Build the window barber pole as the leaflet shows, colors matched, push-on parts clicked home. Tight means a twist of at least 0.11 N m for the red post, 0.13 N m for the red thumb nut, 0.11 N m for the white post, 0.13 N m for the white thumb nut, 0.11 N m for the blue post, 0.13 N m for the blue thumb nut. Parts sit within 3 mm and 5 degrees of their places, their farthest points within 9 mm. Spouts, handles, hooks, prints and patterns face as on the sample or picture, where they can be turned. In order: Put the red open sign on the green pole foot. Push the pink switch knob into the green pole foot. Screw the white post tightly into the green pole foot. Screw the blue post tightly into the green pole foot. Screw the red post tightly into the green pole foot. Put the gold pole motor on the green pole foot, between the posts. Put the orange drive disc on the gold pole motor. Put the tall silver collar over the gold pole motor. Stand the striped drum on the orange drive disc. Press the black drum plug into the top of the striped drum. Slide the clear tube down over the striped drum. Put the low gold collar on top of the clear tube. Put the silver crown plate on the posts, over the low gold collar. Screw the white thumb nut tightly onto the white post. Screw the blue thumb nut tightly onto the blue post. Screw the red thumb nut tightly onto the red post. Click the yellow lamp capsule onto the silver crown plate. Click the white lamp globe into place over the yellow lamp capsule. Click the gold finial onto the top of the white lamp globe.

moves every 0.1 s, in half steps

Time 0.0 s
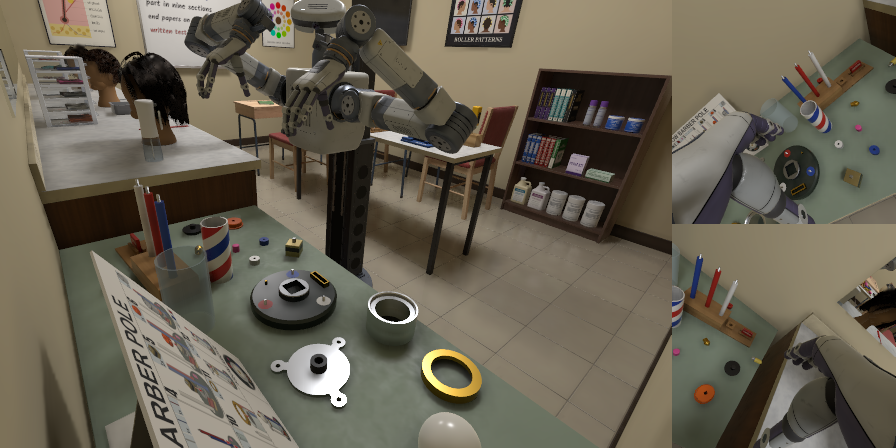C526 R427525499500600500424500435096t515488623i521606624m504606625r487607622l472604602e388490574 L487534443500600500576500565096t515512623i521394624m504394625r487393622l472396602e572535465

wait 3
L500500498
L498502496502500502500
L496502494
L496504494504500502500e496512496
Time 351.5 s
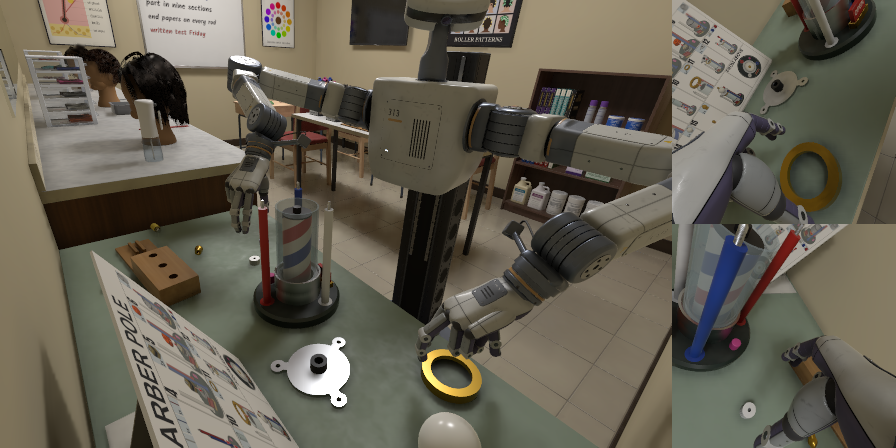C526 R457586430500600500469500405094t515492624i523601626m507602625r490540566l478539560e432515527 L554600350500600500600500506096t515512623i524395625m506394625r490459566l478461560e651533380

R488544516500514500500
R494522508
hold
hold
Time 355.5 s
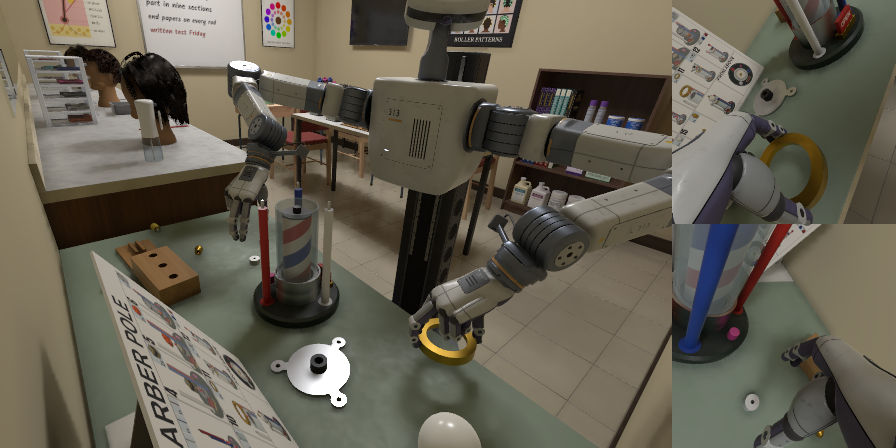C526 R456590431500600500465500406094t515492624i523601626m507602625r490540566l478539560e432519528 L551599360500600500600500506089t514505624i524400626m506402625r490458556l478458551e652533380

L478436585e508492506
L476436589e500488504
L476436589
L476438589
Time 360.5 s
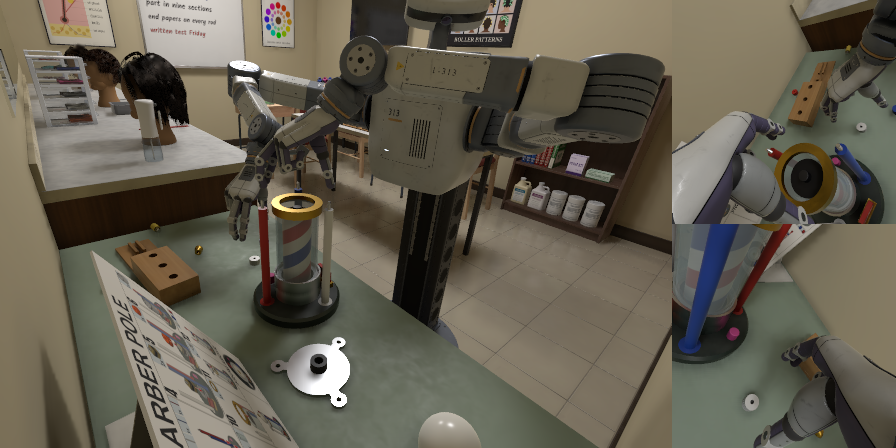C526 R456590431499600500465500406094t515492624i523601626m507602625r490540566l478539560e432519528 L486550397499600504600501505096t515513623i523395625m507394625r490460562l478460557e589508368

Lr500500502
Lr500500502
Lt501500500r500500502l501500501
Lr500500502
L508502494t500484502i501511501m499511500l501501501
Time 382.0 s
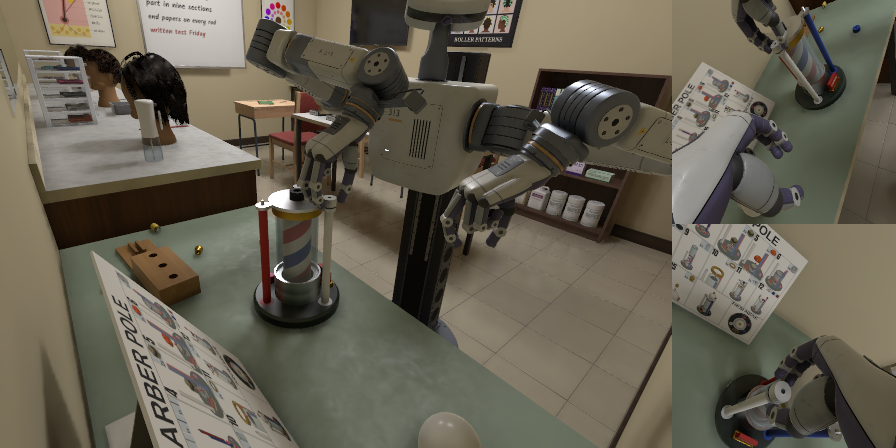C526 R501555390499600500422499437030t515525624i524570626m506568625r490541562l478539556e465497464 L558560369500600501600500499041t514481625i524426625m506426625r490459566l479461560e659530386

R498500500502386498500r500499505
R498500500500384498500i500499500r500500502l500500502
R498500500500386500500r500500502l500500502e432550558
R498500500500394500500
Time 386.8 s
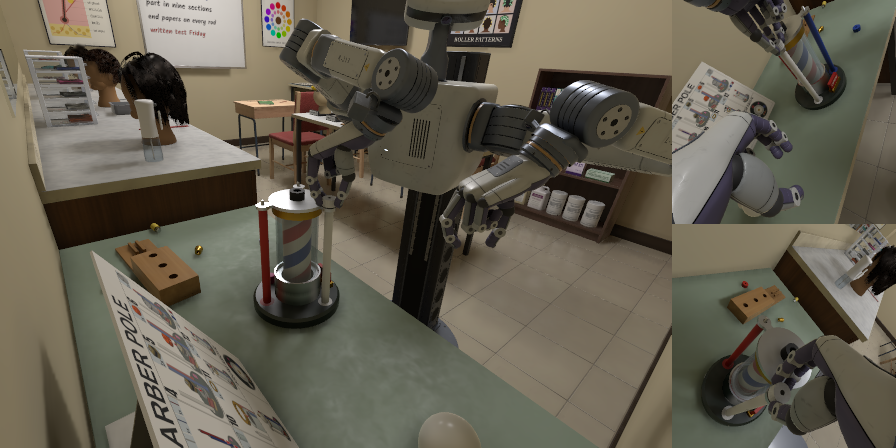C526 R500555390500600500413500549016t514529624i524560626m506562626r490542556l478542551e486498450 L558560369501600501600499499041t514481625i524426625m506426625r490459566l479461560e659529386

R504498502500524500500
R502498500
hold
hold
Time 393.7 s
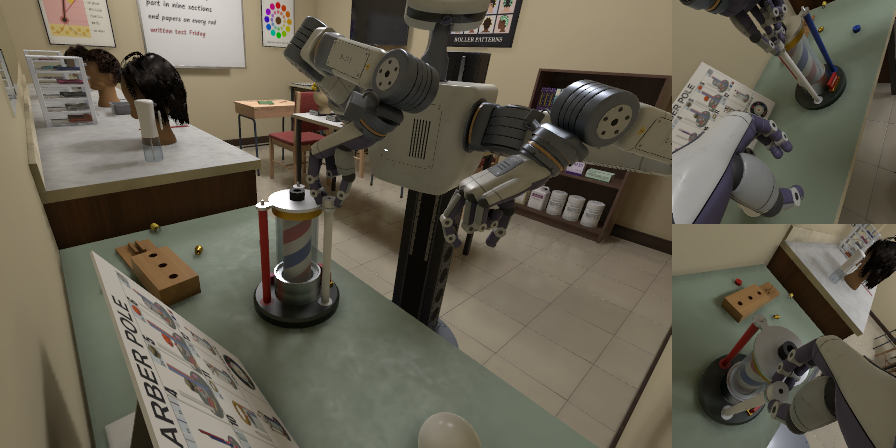C526 R501554390499600500414499550017t515530624i524563626m506562625r490543556l478542551e487497450 L558560369501600501600499499041t514481625i524426625m506426625r490459566l479461560e659530386

R498500500502408500500t499497500i500502500m500503500r500499500e429510528
R500500498500390500500t499496500i500504500m500505500
R500500500500388500500t500496500i500506500m500505500r500499502l500499501
R500498500500386500500i500504500m500504500r500499506l501498505e424482562
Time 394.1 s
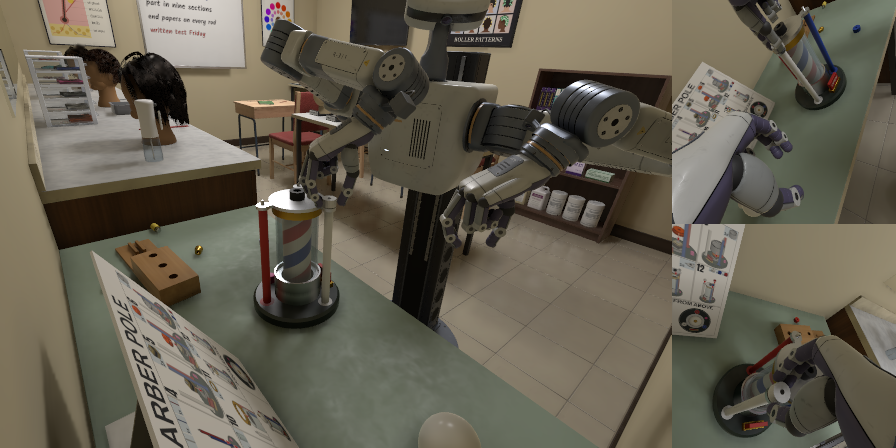C526 R501554390499600500402499482026t515526624i524567626m506567625r490542556l478541551e473497457 L558560369501600501600499499041t514481625i524426625m506426625r490459566l479461560e659530386

R500500502502386500500t500499500r500499506l500499504e416504564
R500500502502386498500l500500504
R500502500502386498500r500500502l500499504
R498500500500386498500r500500502l501499504e424540564
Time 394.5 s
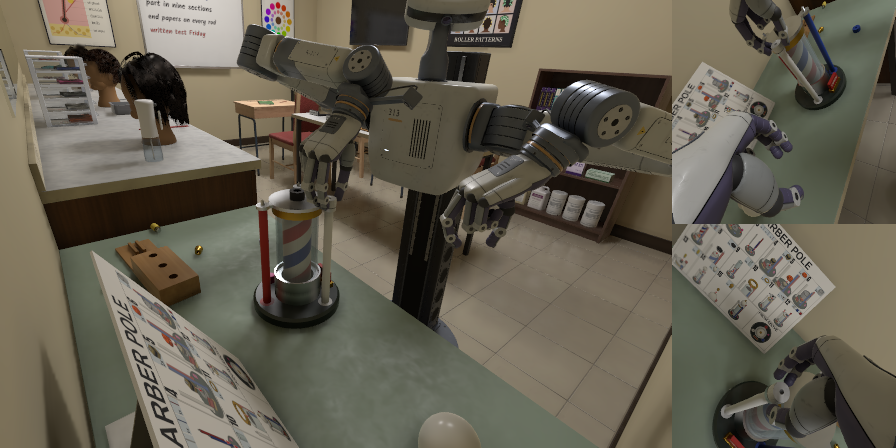C526 R501554390499600501445500417029t515525624i524569626m506569625r490541562l478540556e456501470 L558560369501600501600499499041t514481625i524426625m506426625r490459566l479461560e659530386

R500502500500388498500r500500502l501499503
R500500500500392498500r500500502
R498502498500398498500r500500502
R498502498500402498500
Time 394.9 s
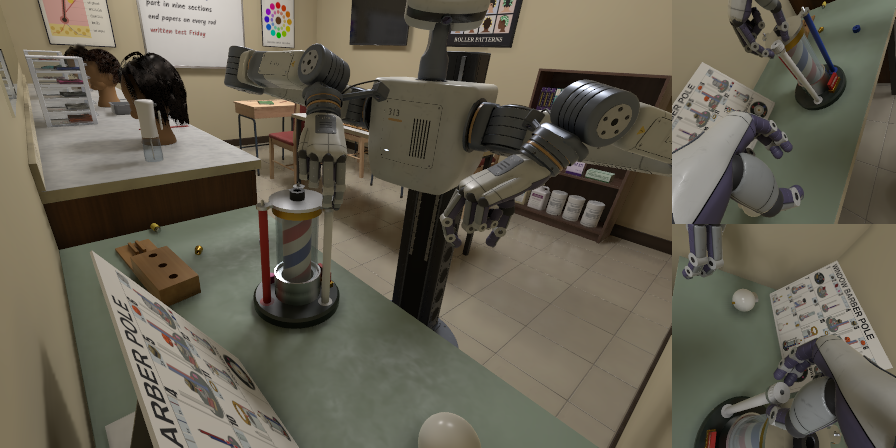C526 R501554390499600500517500401029t515525624i524569626m506569625r490541565l479539559e445511479 L558560369501600501600499499041t514481625i524426625m506426625r490459566l479461560e659529386

R498502500502402498500e490550496
R500500500500400500500
R500500498500396500500
R500502498500392500500e534544443
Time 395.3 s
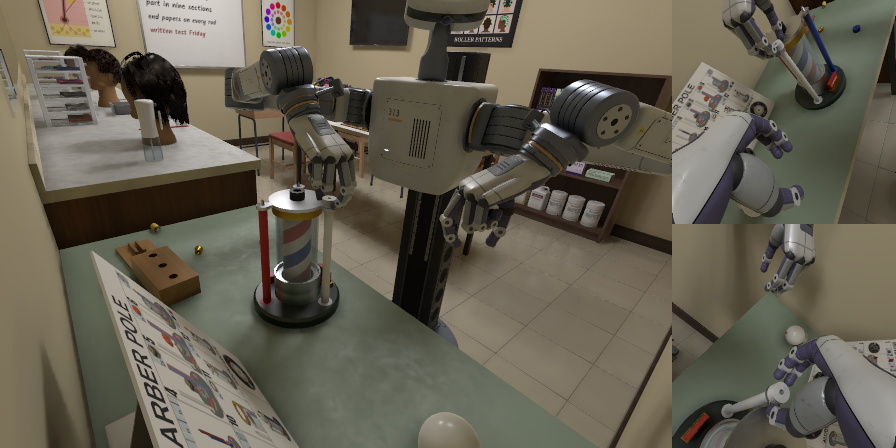C526 R501554390499600500576501435029t515525624i524569626m506569625r490541566l479539559e446522475 L558560369501600500600499499041t514481625i524426625m506426625r490459566l479461560e659529386

R500502498502388500500
R502500500500384500500
R502500500500386500500e582500414
R502500500500390500500e590482420
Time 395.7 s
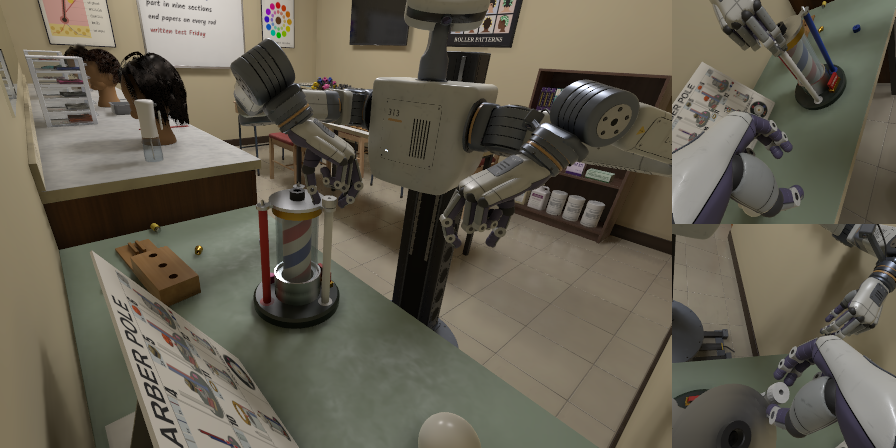C526 R501554390500600500600500508029t515525624i524569626m506569625r490541566l479539559e458526460 L558560369501600500600499499041t514481625i524426625m506426625r490459566l479461560e659530386

R500500500502412502500e580466442
R500500500502438502500e561466464
R498498500500470502500
hold
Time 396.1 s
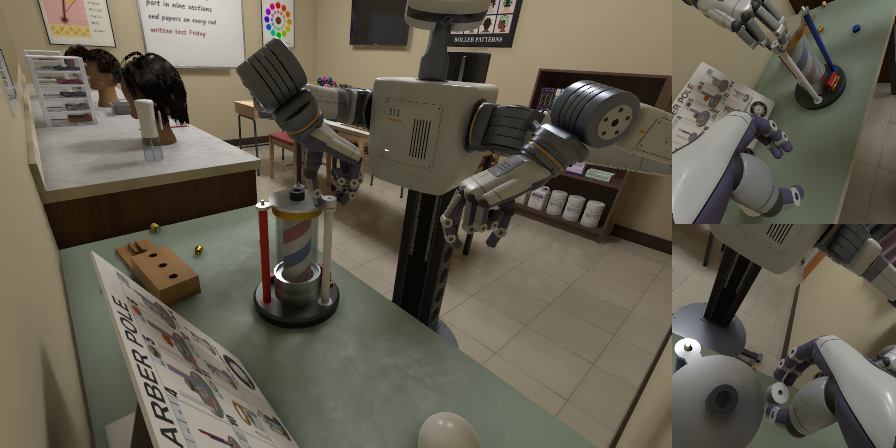C526 R501554390500600500586500552029t515525624i524569626m506569625r490541566l479539559e470521451 L558560369501600501600499498041t514481625i524426625m506426625r490459566l479461560e659530386

hold
hold
R500500500500506502500t500503500i500496500m500498500
R500500500500514502500t500506500i500493500m500495500e486490512
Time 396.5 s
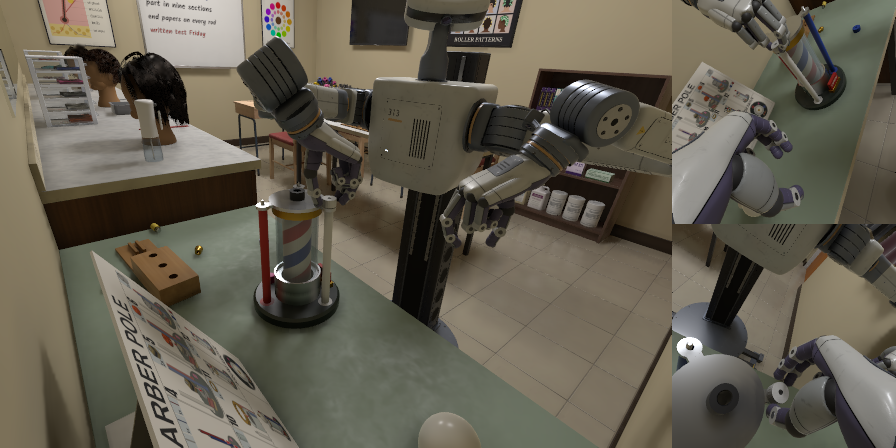C526 R501554390500600500586500552029t515525624i524569626m506569625r490541566l479539559e470521451 L558560369501600501600499499041t514481625i524426625m506426625r490459566l479461560e659530386

R500500500500522500500e477486519
R500498502500530500500t500505500i500493499m500495500
R500500502500550500500t500499499i499498499m500495500
R500500500500572500500m500495500
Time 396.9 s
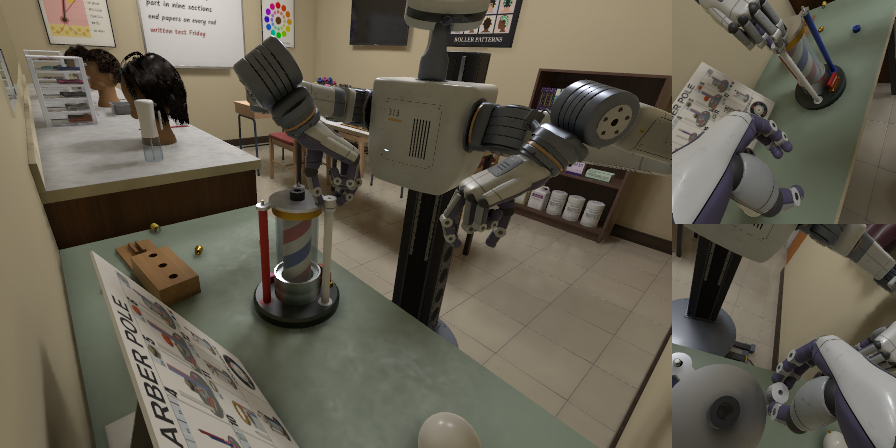C526 R501554390499600500595501531020t514527625i524562626m506563625r490541566l479539559e464519456 L558560369501600501600499499041t514481625i524426625m506426625r490459566l479461560e659530386

R498500500498596500500t502506499i499497500m500499500
R498498500498610500500t502513498i499494499m500498499r500500499l500500499e422482586
R498498502498614498500t502518496i499491498m500495497r500500497l501500497
R500500500498614498500t502518495i499490496m499493496e454444581
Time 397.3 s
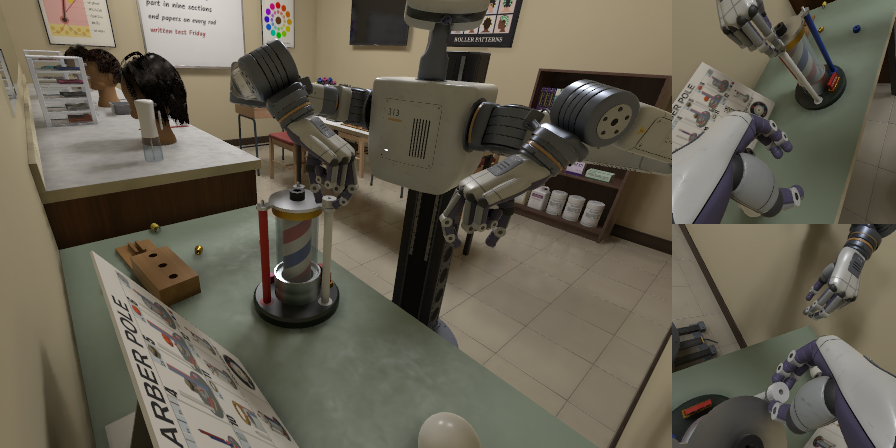C526 R501554390499600501592502460017t514530624i524562626m507563626r490541565l479539558e449516471 L558560369501600501600499499041t514481625i524426625m506426625r490459566l479461560e659529386

R502500500498606500500t502516495m499492496r500500497
R502498500498600500500r500500497l500500497
R500498500498594500500t503516495i498491497e519404537
R500498500498592500500r500500497
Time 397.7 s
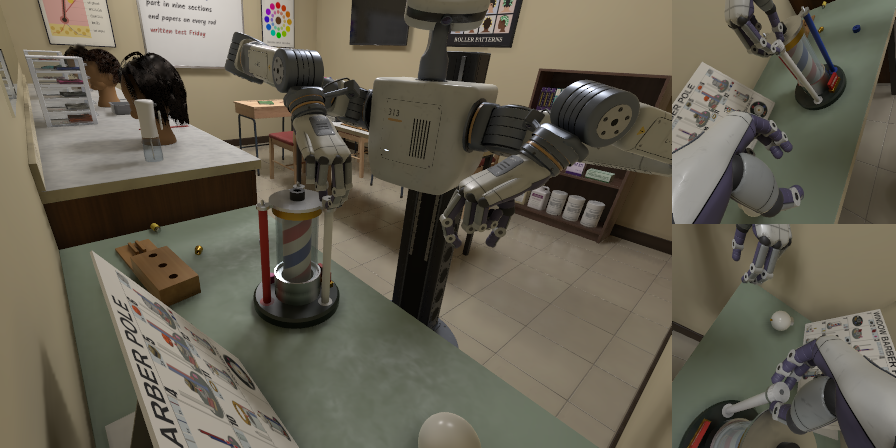C526 R501554390499600501544501410016t513530624i525561625m506562625r490540561l479539555e448500482 L558560369501600501600499499041t514481625i524426625m506426625r490459566l479461560e659530386

R500498500498590500500t504516496r500500497l500501498
R502498500498592500500e570410492
R500498500500596500500
R500498500500600500500r499501498l500501498e593432467
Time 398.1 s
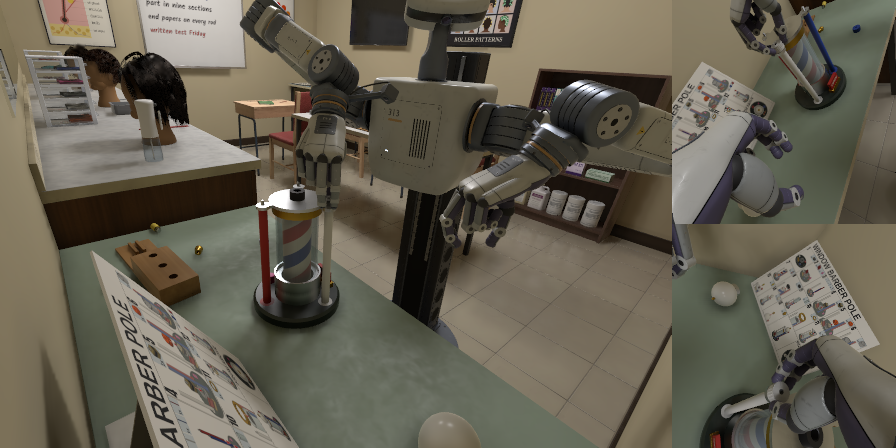C526 R501554390499600501482500402016t513530624i525561625m506562625r491540558l479540553e461482481 L558560369501600501600499499041t514481625i524426625m506426625r490459566l479461560e659530386

R500498498498610500500
R500498498498616500500
R502498498498616500500t503516495r500502499l500501499e574508430
R500498498500616500500e540552419
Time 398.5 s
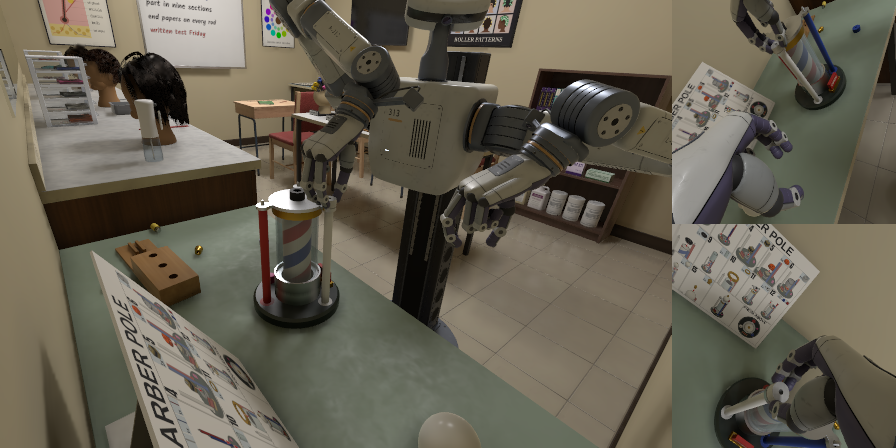C526 R501554390500600500418500443017t514530625i525561625m506562625r490542556l478541551e479476470 L558560369501600500600499499041t514481625i524426625m506426625r490459566l479461560e659529386

R500498498500616500500e514588412
R500498500500616500500e508608414
R500500500500618500500e516608422
R500500500500604500500e536568445
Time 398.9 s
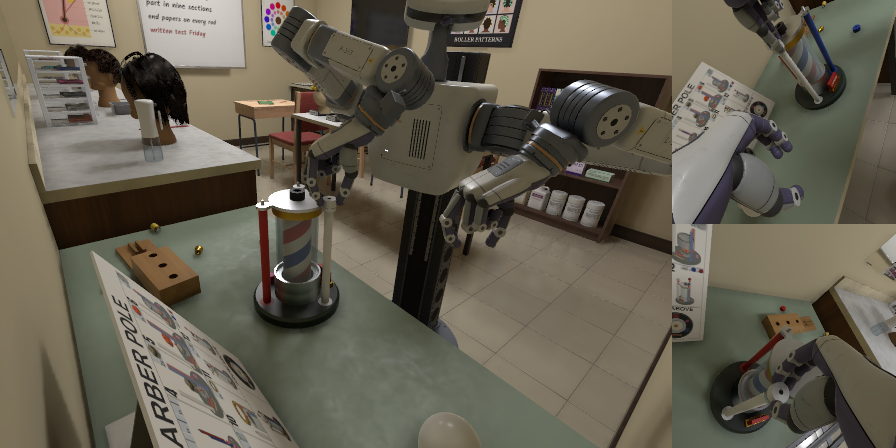C526 R501554390499600499402499520016t513530624i525561625m506562625r490543556l478542551e482495454 L558560369501600500600499499041t514481625i524426625m506426625r490459566l479461560e659530386

R500500502502582498500e547520469
R502498502500552498500
R500498500e518496495
R500498500500506500500
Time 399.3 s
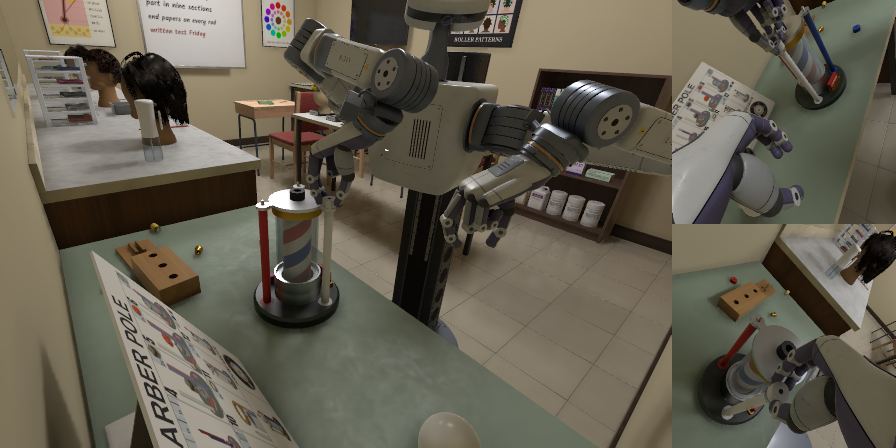C526 R501554390499600500418500557016t514530624i525561625m506562625r490543556l478542551e489498449 L558560369501600501600499499041t514481625i524426625m506426625r490459566l479461560e659530386

hold
hold
R500500500500488500500t502512497i498493498m500495498
R500500502502472498500t501504499i499498499m500498499e476506505
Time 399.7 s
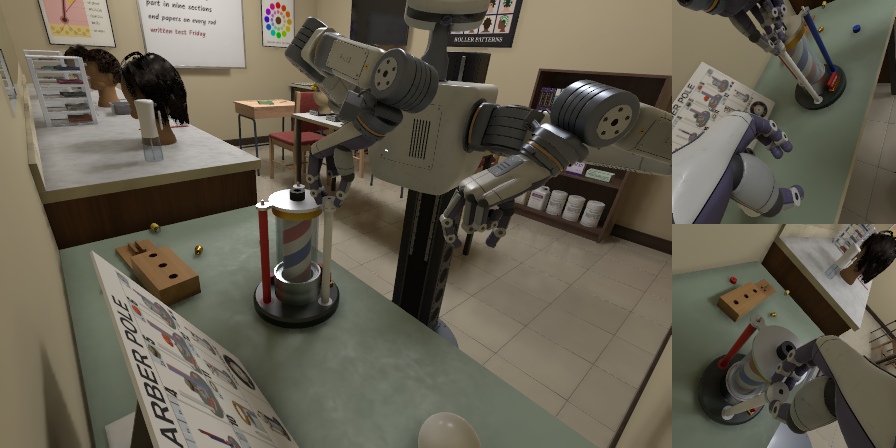C526 R501554390499600500417499556016t514530624i524562626m506562625r490543556l478542551e489497449 L558560369501600501600499499041t514481625i524426625m506426625r490459566l479461560e659530386

R500500502502438498500t500499500i500501500m500501500e452508517
R500500500502408500500t499497500i500503500m500503500e427512530
R500498500500390500500t499495500i500504500m500505500
R500498500500386500500t500495500i500506500m500506500r500498504l500499504e422484554
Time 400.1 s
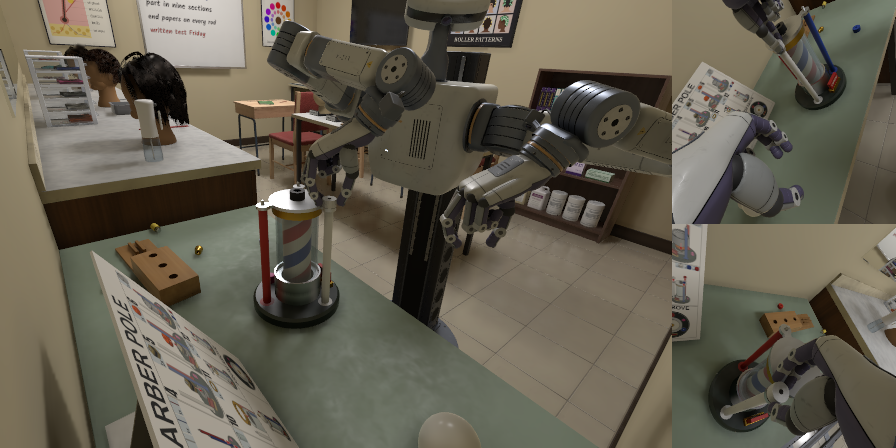C526 R501554390499600501401499513022t514528625i524564626m506564625r490543556l478542551e477498454 L558560369501600501600499499041t514481625i524426625m506426625r490459566l479461560e659530386

R500500500500386500500t501497500i500504500m500504500r500499504l500499503
R500500500500386498500t501500500r500498507l501498506
R500502500500386498500i499500500l500499502
R498502502500386498500r500500503l500500502
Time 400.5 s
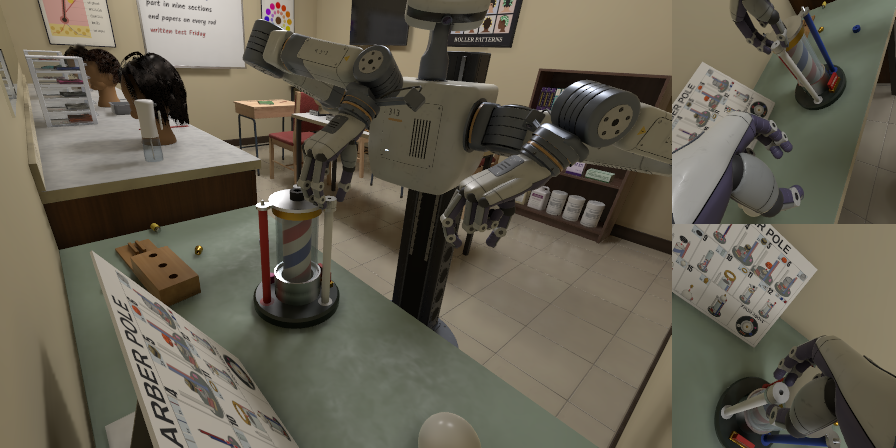C526 R501554390500600500429500430029t515525625i524569626m506569625r490540563l478540556e460498467 L558560369501600501600500499041t514481625i524426625m506426625r490459566l479461560e659529386

R500500502500386500500m501499500r500500502l500500502
R500500500500388500500r500500502e436550554 L500500500
R500502500502392498500
R498502498502398498500r500500502l501500502
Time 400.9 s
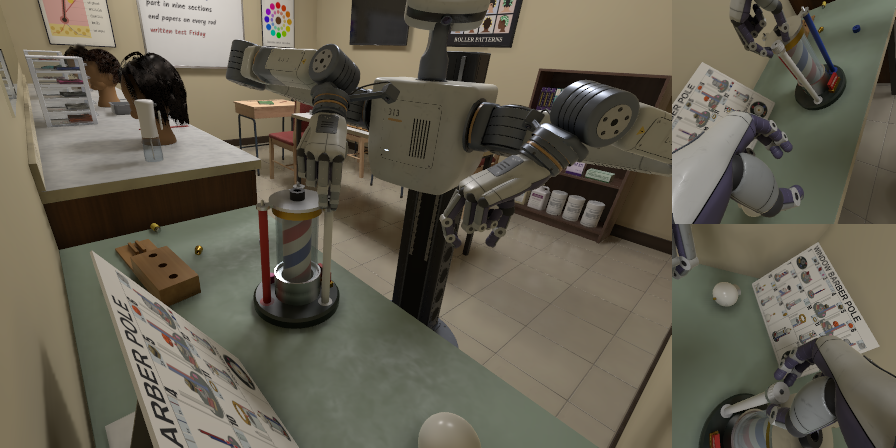C526 R501554390499600500500500400028t515525625i523569626m507568625r490540565l478540558e447508478 L558560369501600501600499499041t514481625i524426625m506426625r490459566l479461560e659530386

R498502498500402498500
R498500498500404498500e490554494
R498500500500402498500e505546476
R500500498500398500500
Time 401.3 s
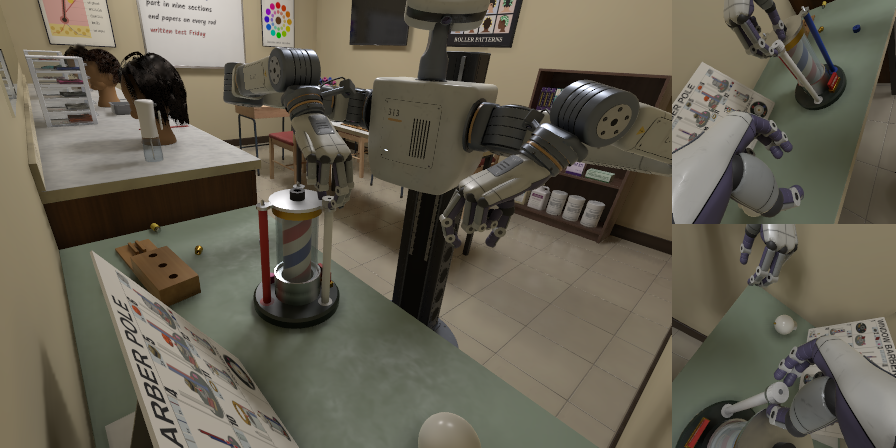C526 R501554390499600500556501417028t515525625i523569626m507568625r490541566l479540559e444519477 L558560369501600500600499499041t514481625i524426625m506426625r490459566l479461560e659530386

R502502498500392500500
R502502498502388500500e552530429
R500502500502386500500
R500500500500384500500
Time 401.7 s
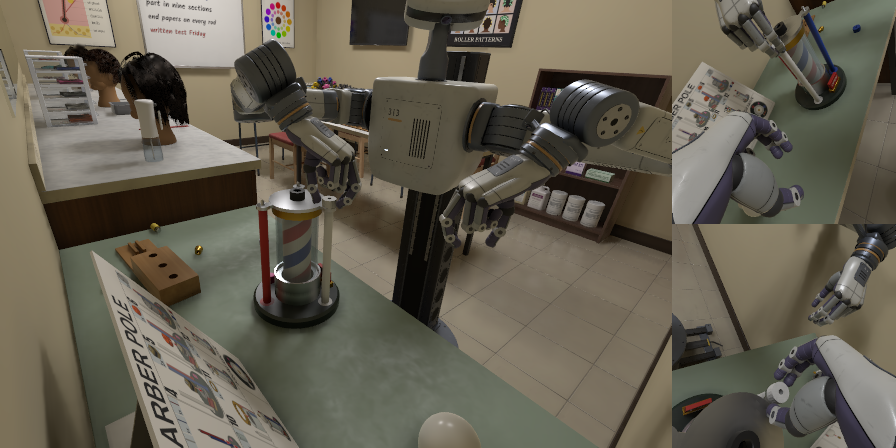C526 R501554390500600500599501488028t515525625i523569626m507568625r490541566l479540559e454526464 L558560369501600500600499499041t514481625i524426625m506426625r490459566l479461560e659529386

R502500500500392500500e588482424
R502500500500412500500e578466442
R500498500500438502500e559464462
R498498502500468502500
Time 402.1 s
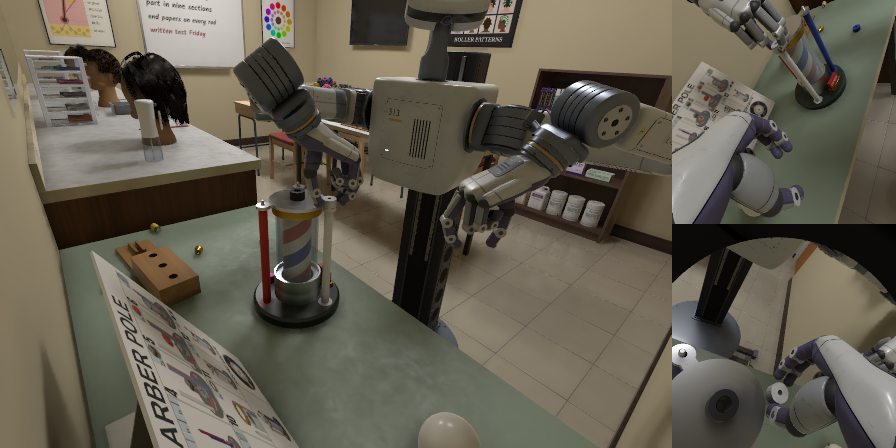C526 R501554390501600500588499548028t515525625i523569626m507568625r490541566l479540559e469522452 L558560369501600501600499499041t514481625i524426625m506426625r490459566l479461560e659529386

hold
hold
hold
R500502498500506502500t500503500i500497500m500498500
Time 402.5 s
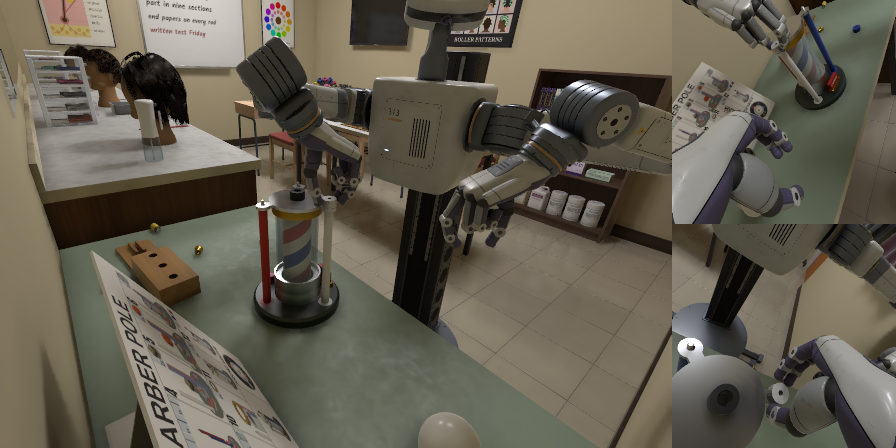C526 R501554390500600500585500552028t515525625i523569626m507568625r490541566l479540559e470521451 L558560369501600501600499499041t514481625i524426625m506426625r490459566l479461560e659529386

R500500498500514502500t500506500i500494500m500495500e490490508
R500500500500522500500i500494500e480484515
R500500502500530500500t500501500i500494500m500495500
R500500502500550500500i500499499m500495500
